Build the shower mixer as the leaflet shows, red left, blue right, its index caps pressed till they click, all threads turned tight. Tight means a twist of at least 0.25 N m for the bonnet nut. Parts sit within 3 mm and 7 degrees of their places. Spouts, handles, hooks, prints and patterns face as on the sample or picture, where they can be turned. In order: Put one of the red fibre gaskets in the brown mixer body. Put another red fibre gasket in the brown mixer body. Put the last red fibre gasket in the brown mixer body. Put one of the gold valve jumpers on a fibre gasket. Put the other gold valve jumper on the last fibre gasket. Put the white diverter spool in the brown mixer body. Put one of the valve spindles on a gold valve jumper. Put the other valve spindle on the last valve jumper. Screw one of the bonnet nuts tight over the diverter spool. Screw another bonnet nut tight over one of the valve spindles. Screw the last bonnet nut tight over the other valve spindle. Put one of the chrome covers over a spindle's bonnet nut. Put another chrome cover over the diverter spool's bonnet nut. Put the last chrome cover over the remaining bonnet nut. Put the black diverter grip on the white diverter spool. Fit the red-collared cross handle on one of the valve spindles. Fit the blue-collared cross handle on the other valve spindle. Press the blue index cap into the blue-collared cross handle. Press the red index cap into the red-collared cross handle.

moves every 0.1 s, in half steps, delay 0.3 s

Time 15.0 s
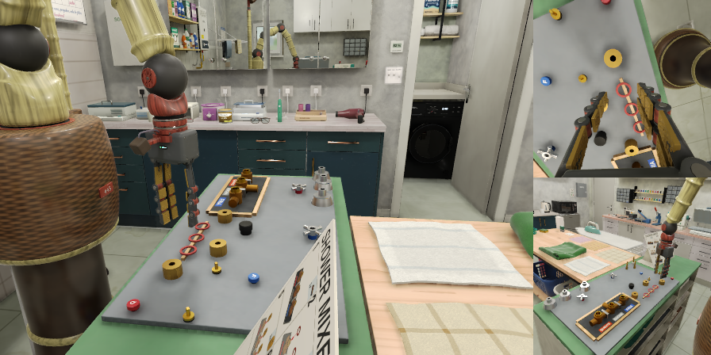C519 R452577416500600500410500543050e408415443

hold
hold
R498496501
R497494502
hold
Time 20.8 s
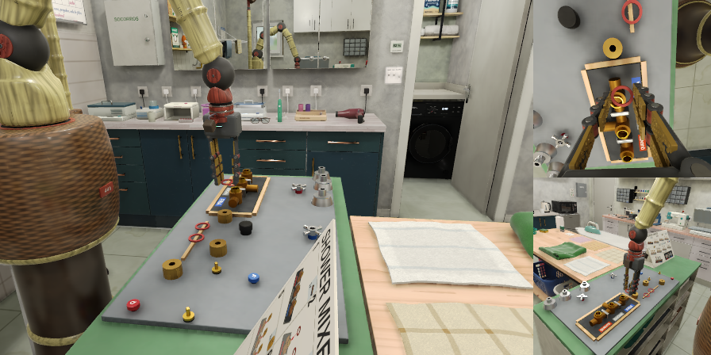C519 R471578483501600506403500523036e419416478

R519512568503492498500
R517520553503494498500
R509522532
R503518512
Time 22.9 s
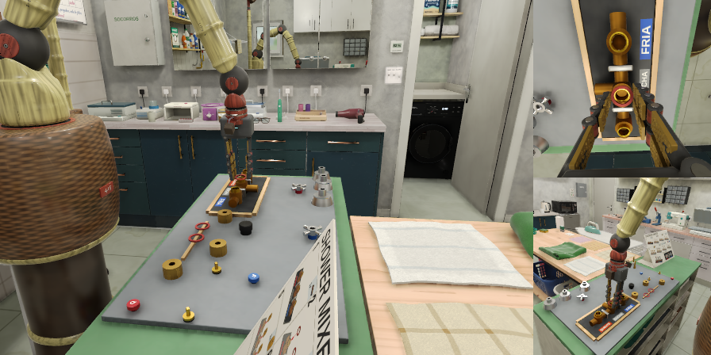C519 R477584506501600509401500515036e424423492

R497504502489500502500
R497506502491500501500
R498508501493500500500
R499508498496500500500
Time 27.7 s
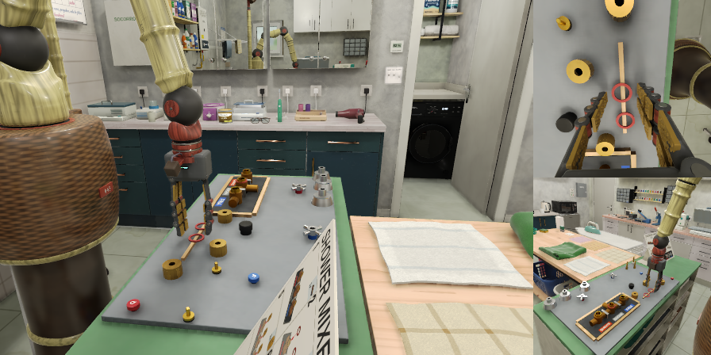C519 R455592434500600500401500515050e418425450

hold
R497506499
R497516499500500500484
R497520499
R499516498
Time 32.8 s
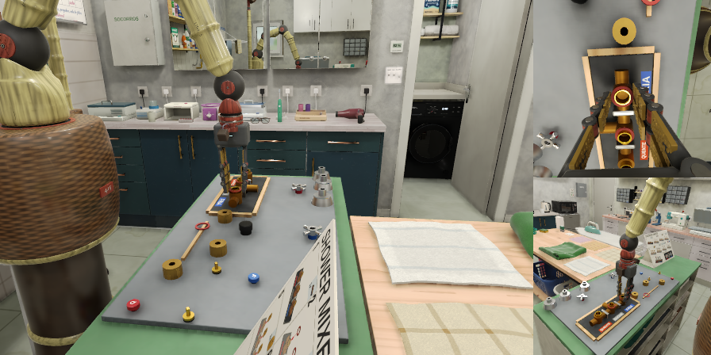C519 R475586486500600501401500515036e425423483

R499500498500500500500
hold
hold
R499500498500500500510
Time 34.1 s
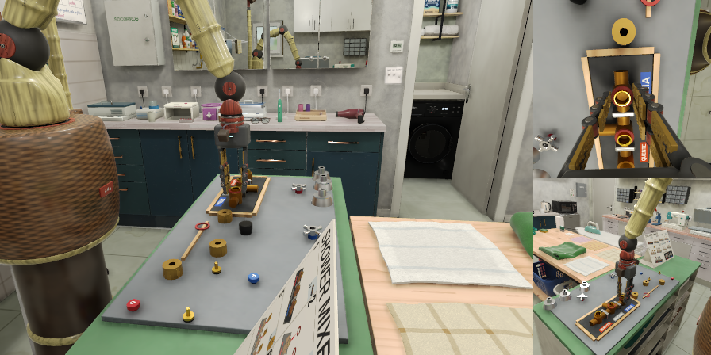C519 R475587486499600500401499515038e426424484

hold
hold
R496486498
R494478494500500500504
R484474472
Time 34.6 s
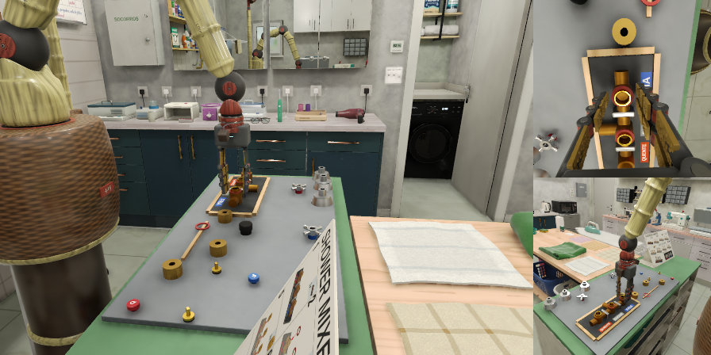C519 R475587486500600500401500515046e426424484

R472480447
R460490424
R456500412
R453506407
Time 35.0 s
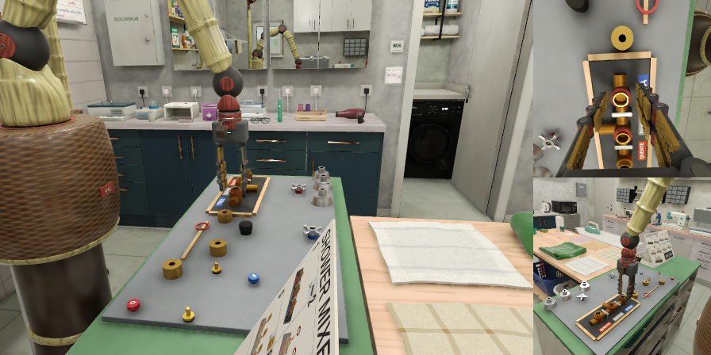C519 R473583483500600500401500515046e424421483

R454506409
R454508413
R457512421
R468522440
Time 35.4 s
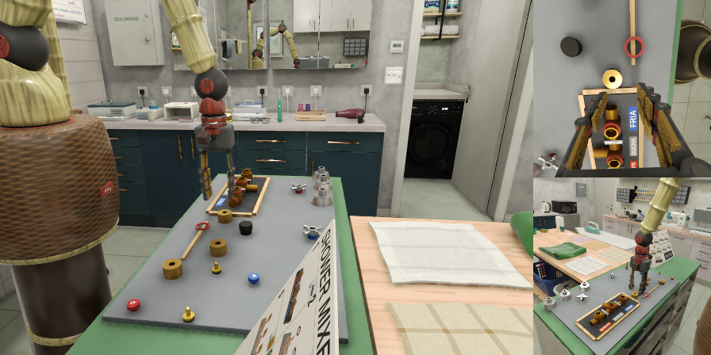C519 R464584465500600500401500515050e420419472

R477530460497498499500
R489528481
R496520493
hold
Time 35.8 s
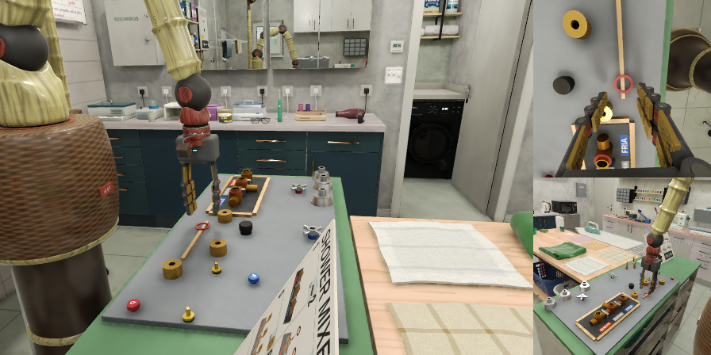C519 R457588451500600501401500515050e418420461

Re521504492
hold
R497498499
R499500498
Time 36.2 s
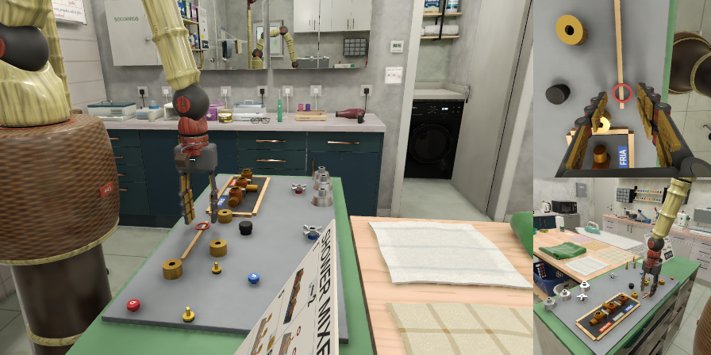C519 R456592449500600500401500514050e420424459

R497508499
R498516501500500500484
R498520501
R498516501
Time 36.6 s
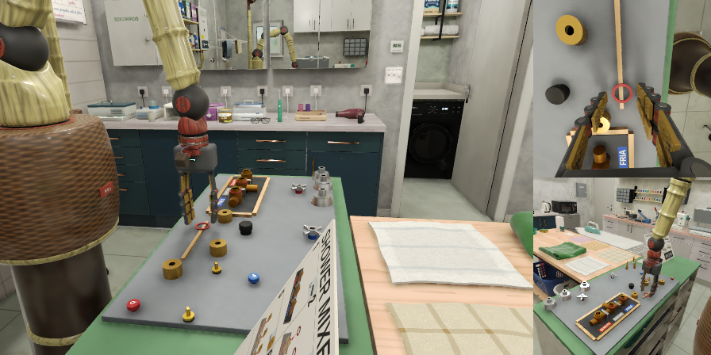C519 R456592449500600499401500514050e421423459

R497508499
hold
hold
hold
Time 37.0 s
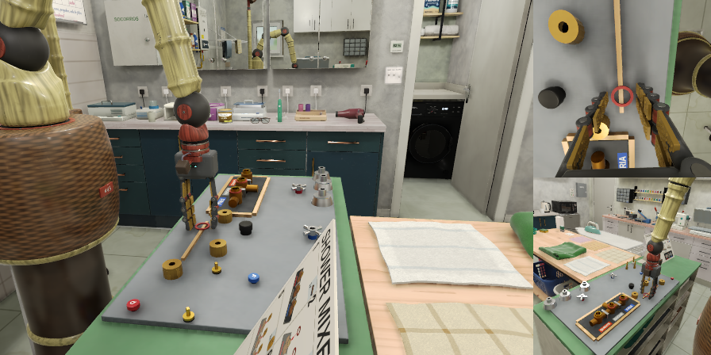C519 R456596449500600499401500514044e423427458

hold
R498498501502500499497
hold
R497496499500500500500
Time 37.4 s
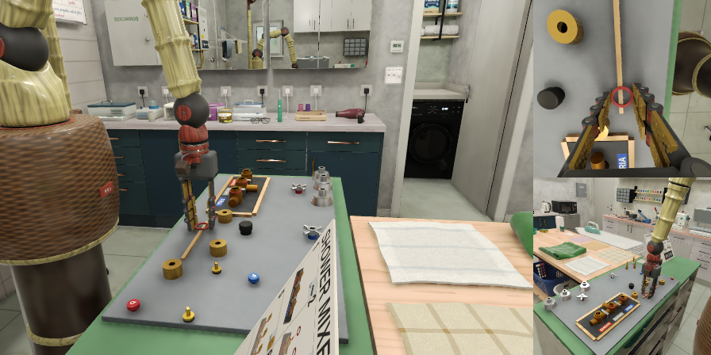C519 R456596449500600499401500514036e424427458

hold
hold
hold
hold
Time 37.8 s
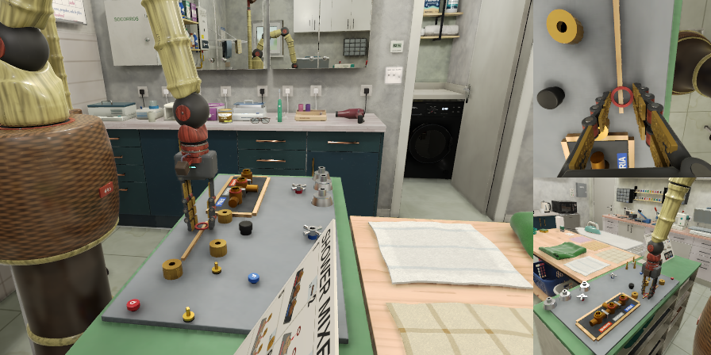C519 R456596449500600500401500514036e424427458

R498486501
R501470506
R508448526
R512436549502500499500
R521440576504500500500
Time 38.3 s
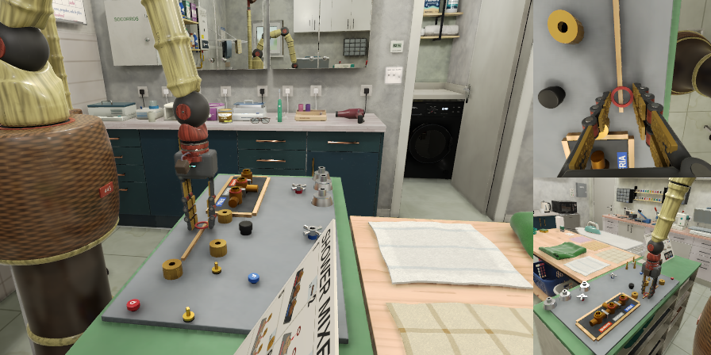C519 R456595449500600500401500514036e423427458

R526452596
R532466606504500500500
R533474608504500500500
R533482608506500499500
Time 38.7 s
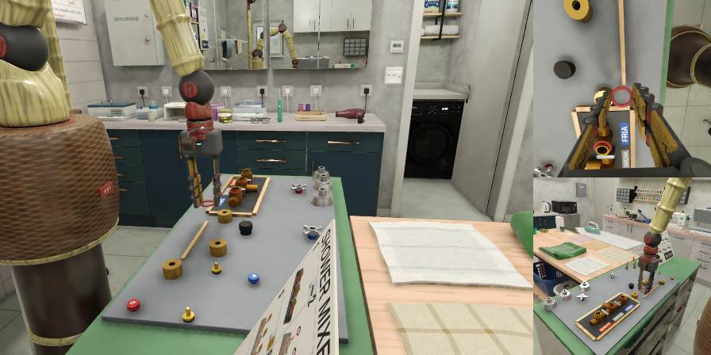C519 R460584461501600501401500514036e419418466

R533488608506500499500
R533490608506500499500
R532492606507500500500
R530494603
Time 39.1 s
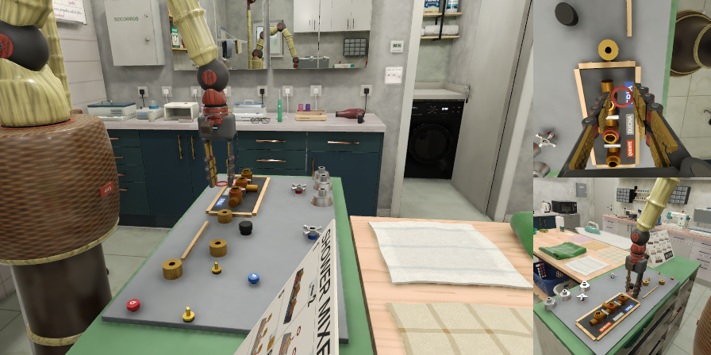C519 R467579483501600503401500514036e418415479

R529498599506500499500
R529500594506500499500
R526504589506500499500
R524508577
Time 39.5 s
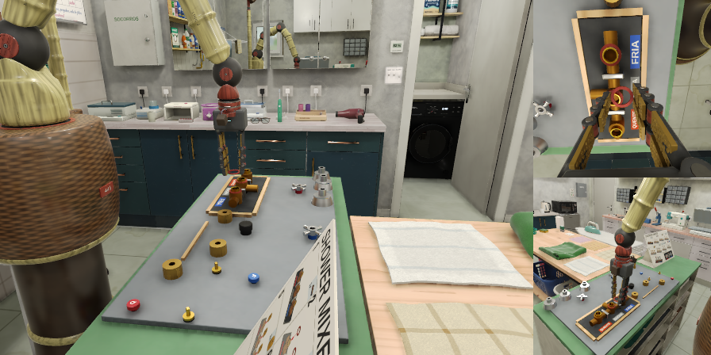C519 R473578505501600505401500514036e420417491

R518514563504500500500
R511516540
R504516519
R499508503
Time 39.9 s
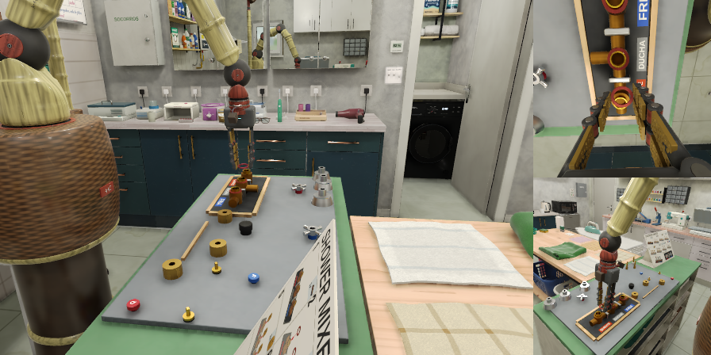C519 R479580522501600508401500514036e422421501

hold
hold
hold
R498504501
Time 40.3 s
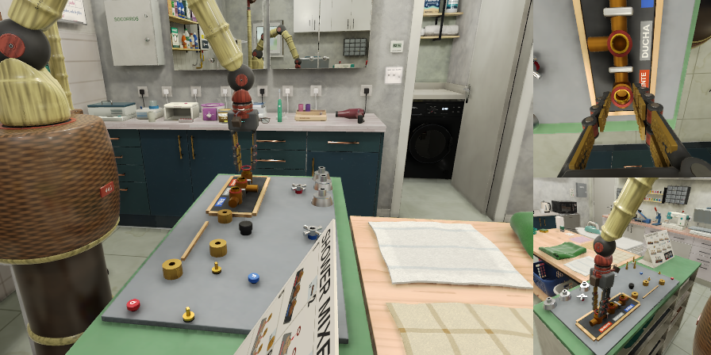C519 R480583527501600509401499514036e425425504

R498510501
R499508503
R499502503
R498500504496500500500
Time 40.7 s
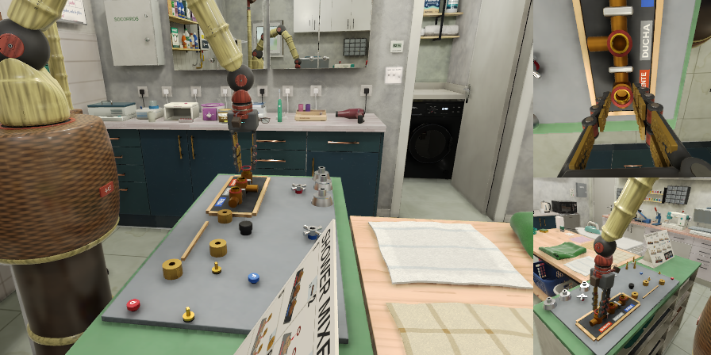C519 R480584527501600509401500514036e425425504

R497500502491500501500
R498502501491500501500
R498506501491500501500
R497508499493500500500
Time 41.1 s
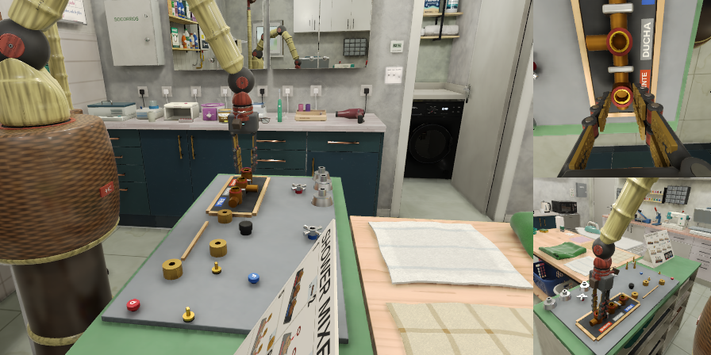C519 R480585527500600507401500514036e426426505

R497508499496500500500
hold
hold
hold
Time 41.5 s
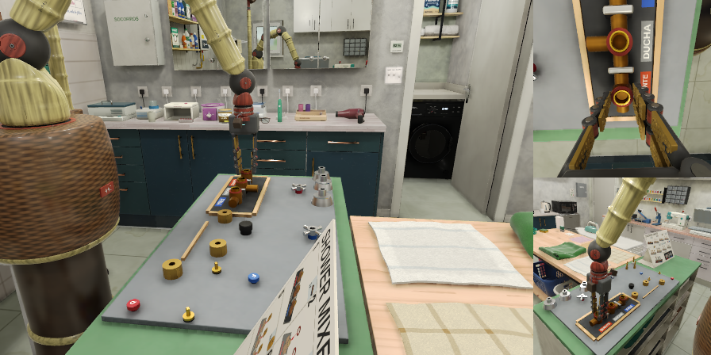C519 R480587528500600500401500514036e426428509

R498500497500500500510
R496498498
hold
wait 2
R499494498
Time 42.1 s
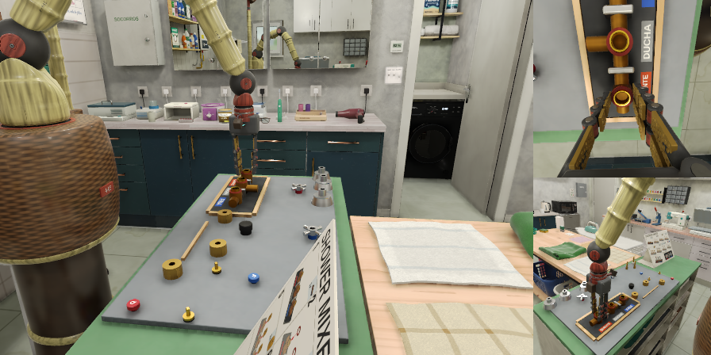C519 R480587528500600500401500514036e427429509

hold
hold
hold
R499484498
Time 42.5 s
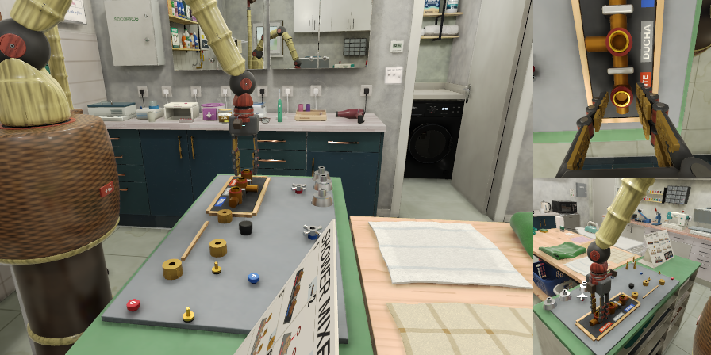C519 R480587528500600500401500514046e427429509

R498472492
R494460466
R489458437500500500475
R491464408
R491478392
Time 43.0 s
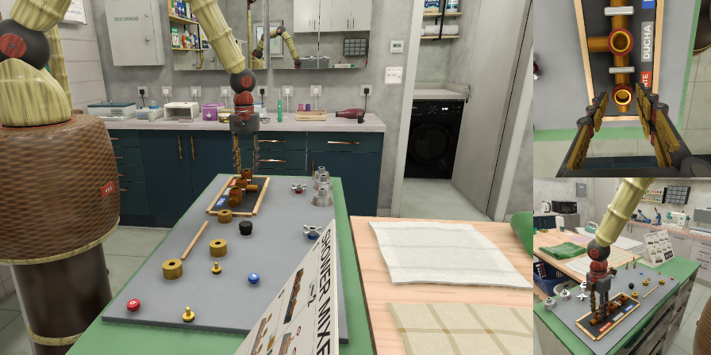C519 R481585527500600500401500514046e426427508

R489490386
R489494386
R490496388
R488498387
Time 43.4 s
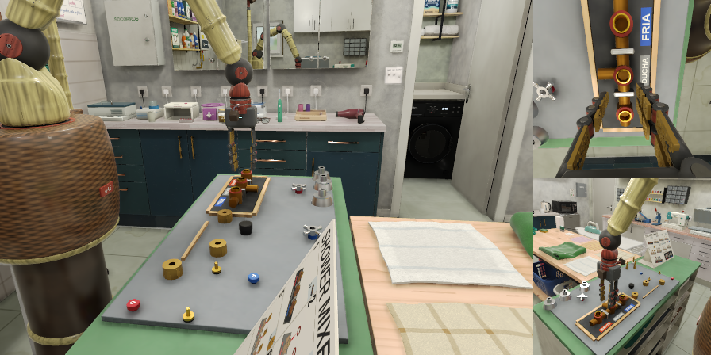C519 R479578511500600501401500514045e423420498

R488500387
R489502386
R489504386
R489504386
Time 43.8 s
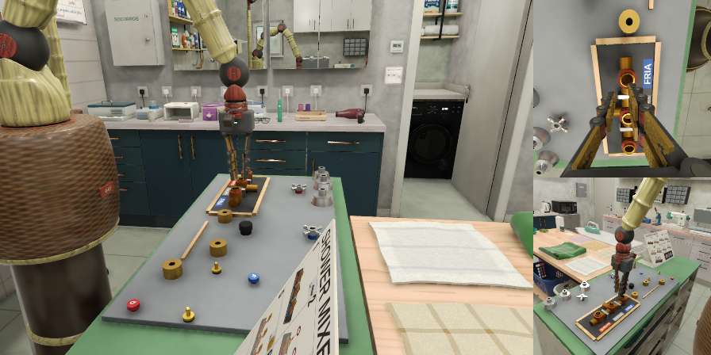C519 R478578488500600501401500514021e422419484

R489504389
R490506390
R491508392
R490508395
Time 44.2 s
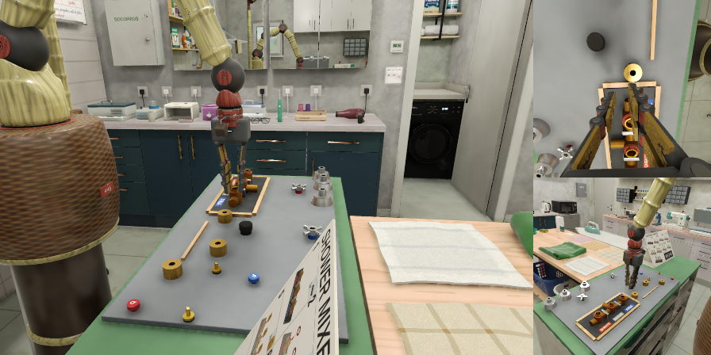C519 R476579465500600501401500514021e422419471

R489508398
R490508399
R491508404
R493510407
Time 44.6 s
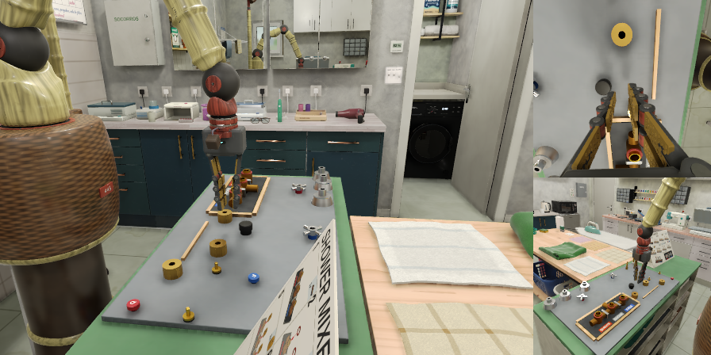C519 R474581443500600501401500514021e421421457

R493510412
R491514417
R493516428
R494518441
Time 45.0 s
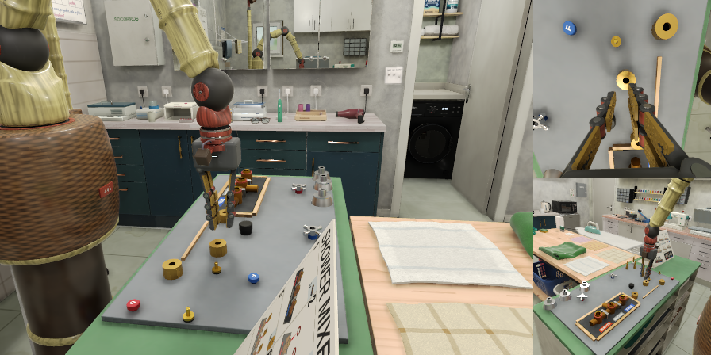C519 R473584423500600501401500514021e420425446

R495516464
R496512481497500499500
R497506495
hold
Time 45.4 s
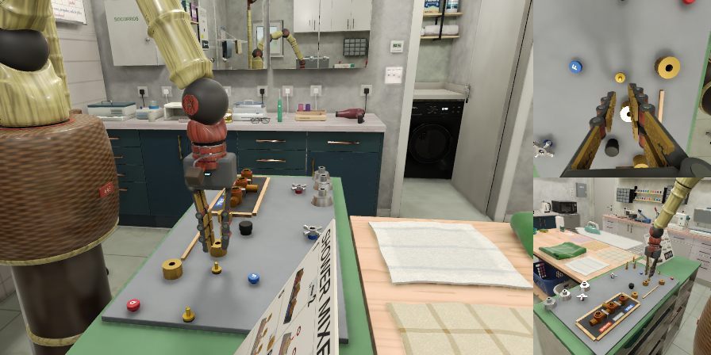C519 R471588407500600501401500514021e420430436

hold
hold
hold
R499496503
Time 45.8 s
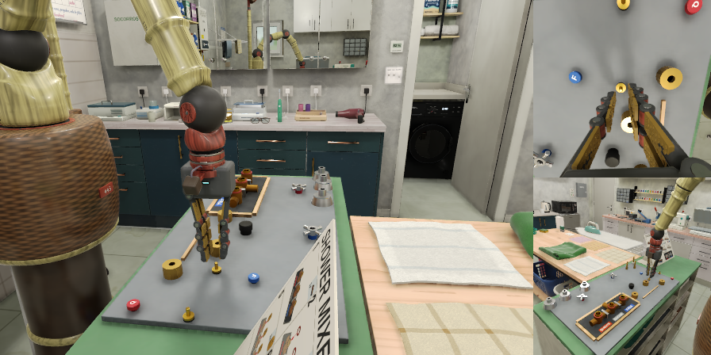C519 R471590404500600500401500514021e420432434

R499496505
hold
Re519502496
R499496503
hold
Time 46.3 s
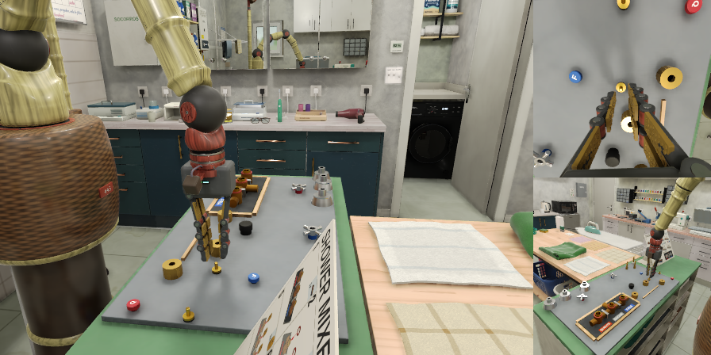C519 R471590405500600500401500514021e420432435

R499502503
R498512501
R500520500500500500479
R500520500
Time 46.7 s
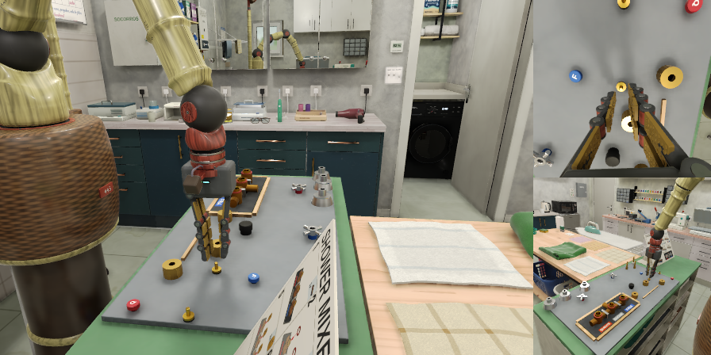C519 R471590405500600500401500514021e421432434

R501512502
R499504503
hold
hold
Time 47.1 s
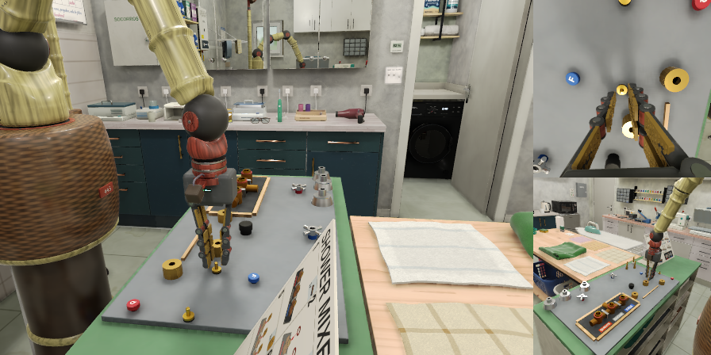C519 R472594404500600500401500514021e423435433

hold
hold
hold
R498496501
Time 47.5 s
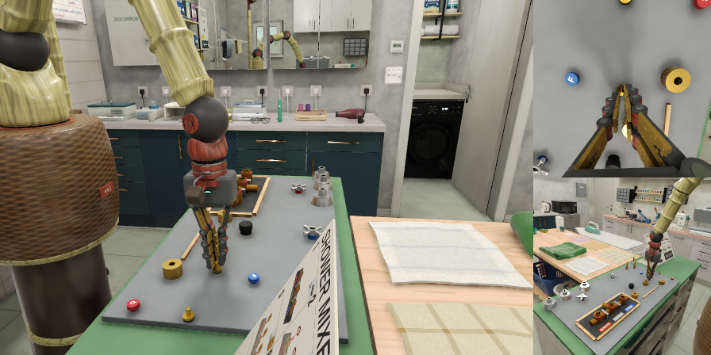C519 R472594404500600500401500514006e423435433

hold
hold
R498482504
R500468507
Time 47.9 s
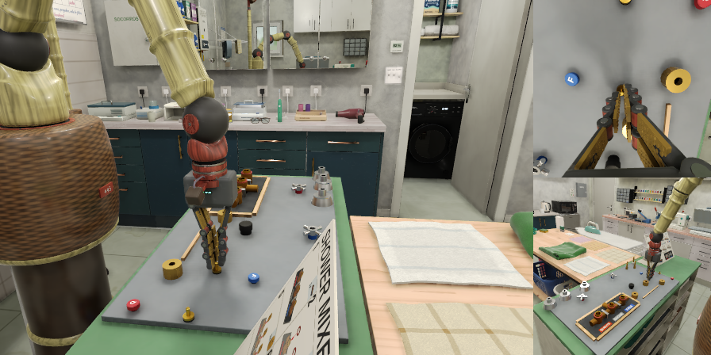C519 R472595404500600500401500514005e423436433

R501448525
R499438549
R500448581
R500468604
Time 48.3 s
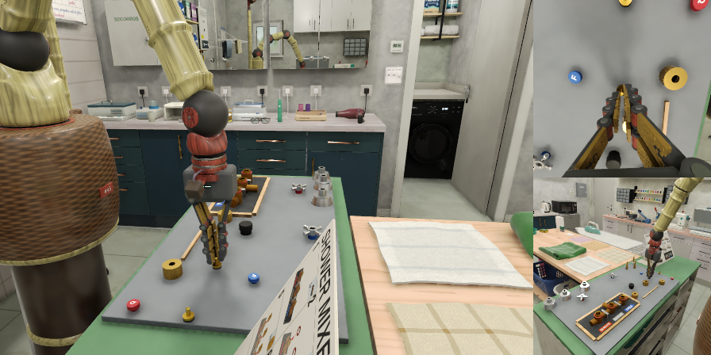C519 R472591405500600500401500514005e422433434

R503484616
R504486615
R504488615
R502486615
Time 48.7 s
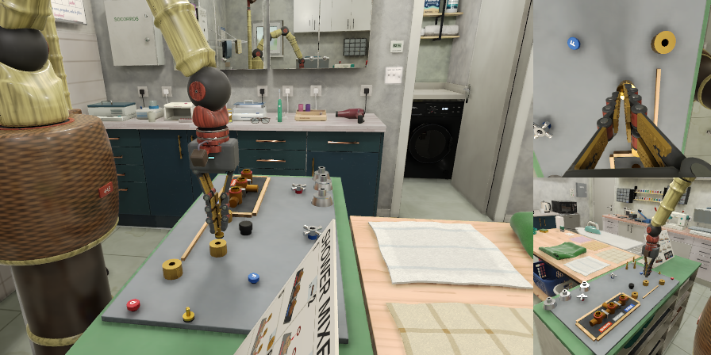C519 R472582422500600499401500514005e420424444

R502486615
R502486615
R503486616
R503486616
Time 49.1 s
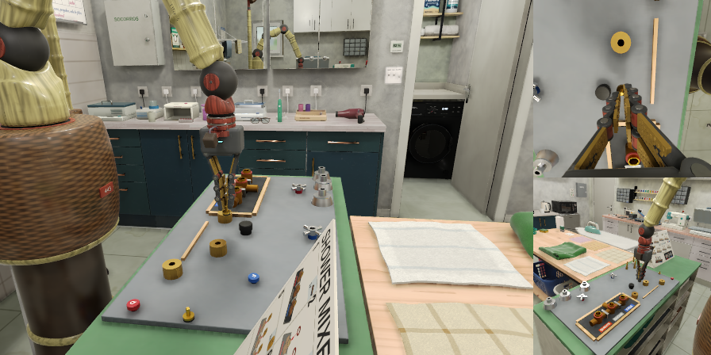C519 R473580445500600499401500514005e421420458

R502486612
R503488605
R503494589
R502500571
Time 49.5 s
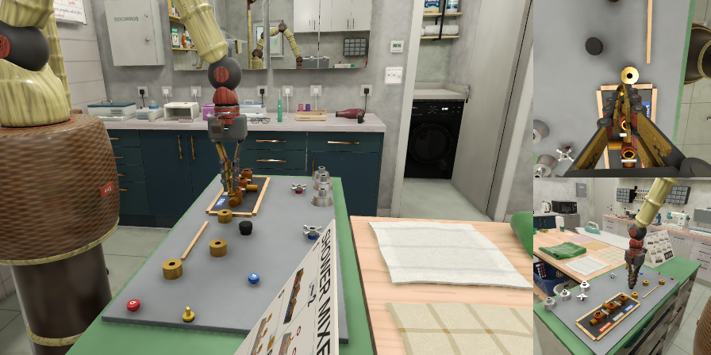C519 R474577469500600499401500514005e421417473

R500506544
R499510522
hold
R499500498
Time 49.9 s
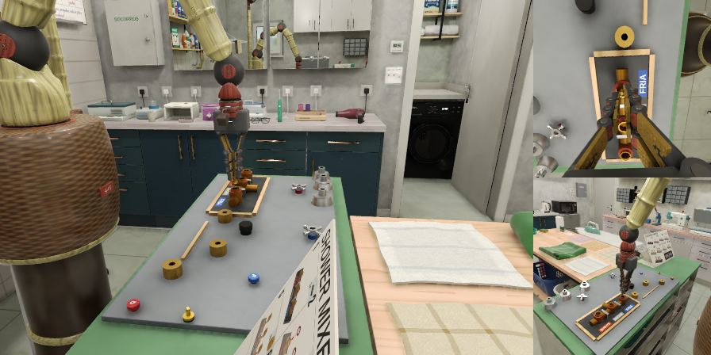C519 R475577487500600499401500514005e421417484

hold
hold
hold
hold
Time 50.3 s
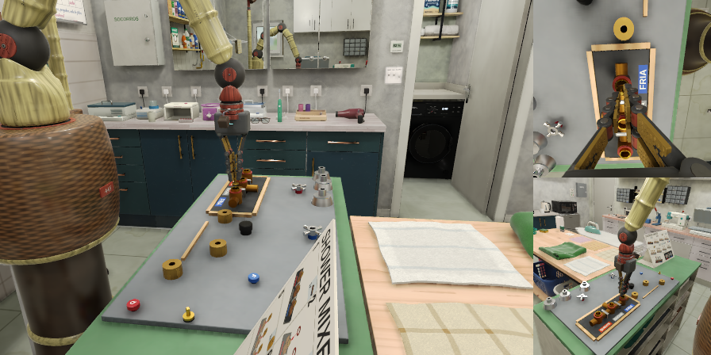C519 R475579488500600500401500514005e422418485

R498498497
R497498495
hold
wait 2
R496504498
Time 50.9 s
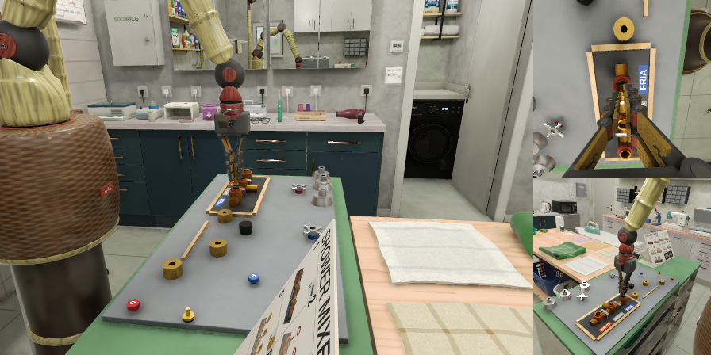C519 R475579488500600500401500514005e422418485

R496512498
R498520497
R499522498
R496520498
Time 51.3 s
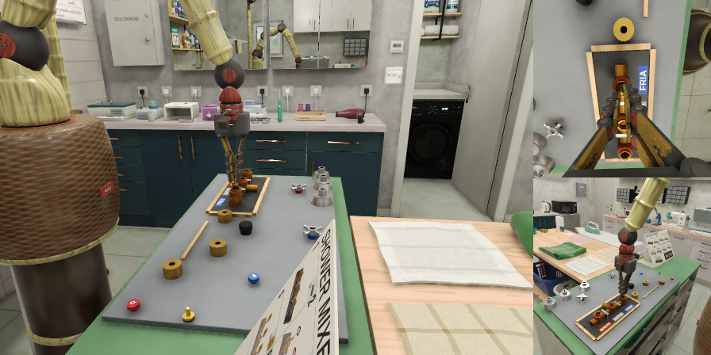C519 R475580488500600500401500514005e422418485

R496514498
hold
R496502498
hold
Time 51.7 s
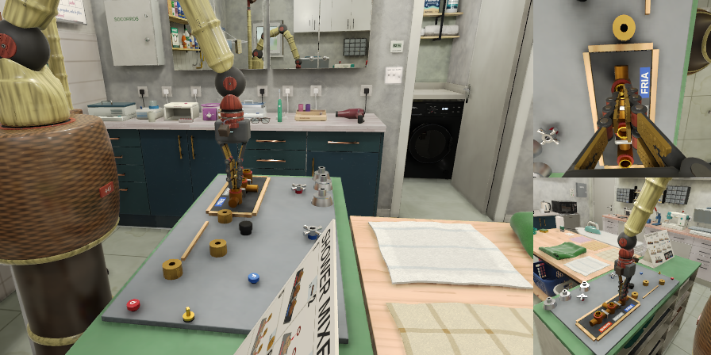C519 R475584488500600500401500514005e425422485

hold
R496502498500500500510
hold
hold
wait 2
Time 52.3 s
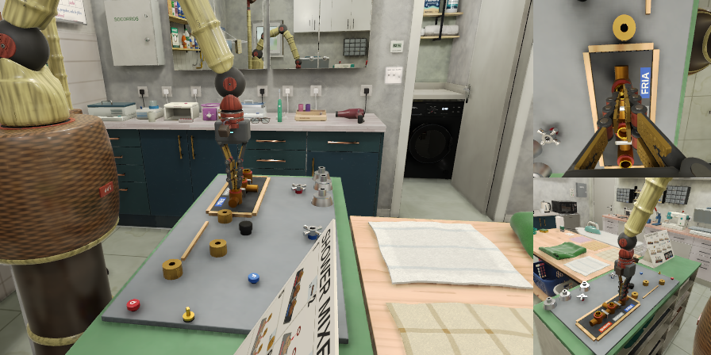C519 R475584488500600500401500514005e425422485

R495502499
hold
hold
hold
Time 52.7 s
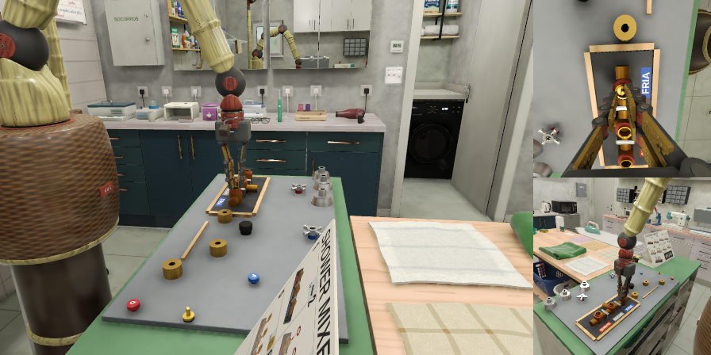C519 R475584488500600499401500514015e425422485

hold
R495492499
R493478492500500500505
R493466467
R490462439
R487474410
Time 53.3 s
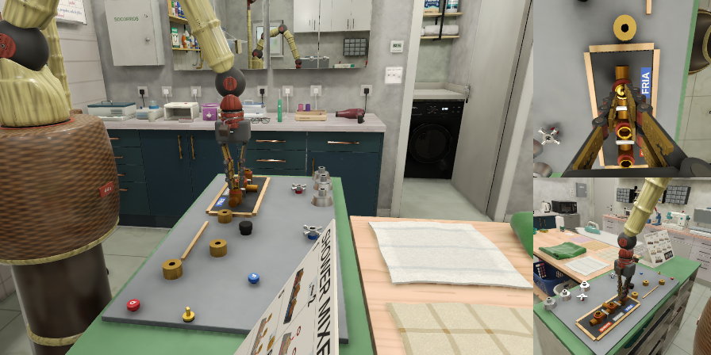C519 R475584488500600500401500514016e425422485

R489488393
R488502387
R489506389
R487508390
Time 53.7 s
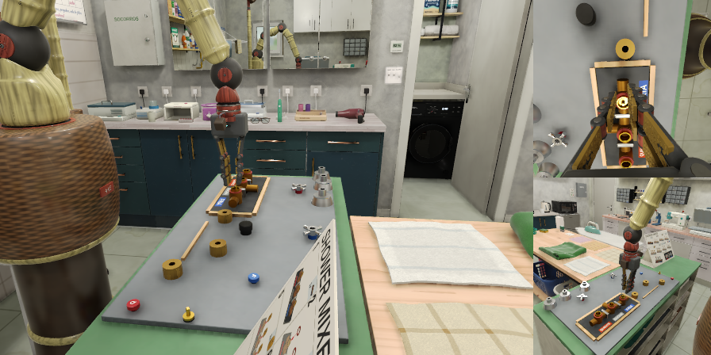C519 R474578477500600500401500514021e421417478

R487506390
R486506388
R488506387
R488508387
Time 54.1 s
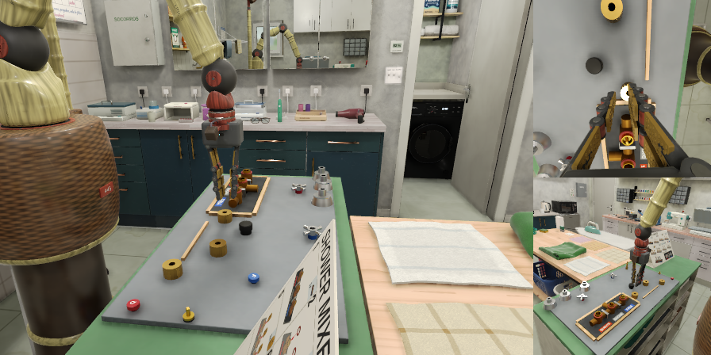C519 R472579454500600500401500514021e420418465

R489508389
R489506389
R489506389
R489506389
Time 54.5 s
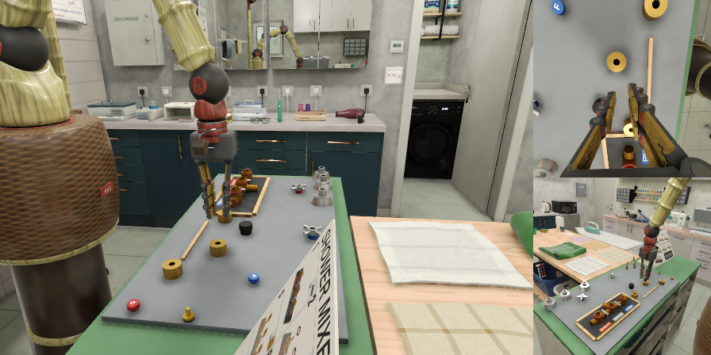C519 R469581431500600501401500514021e419421451

R488506391
R488506391
R489506393
R489506398
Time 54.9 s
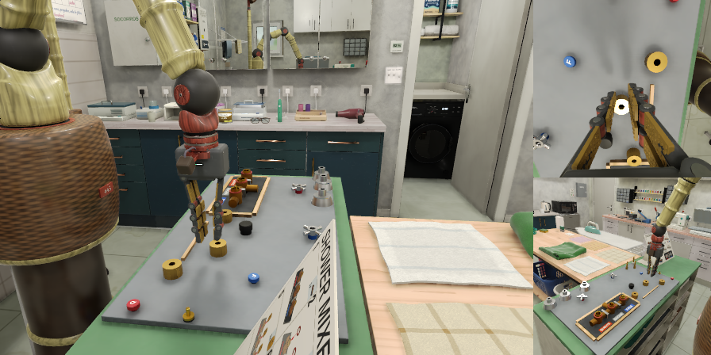C519 R467583408500600501401500514021e417426437

R491508404
R492510419
R492512438
R494512462
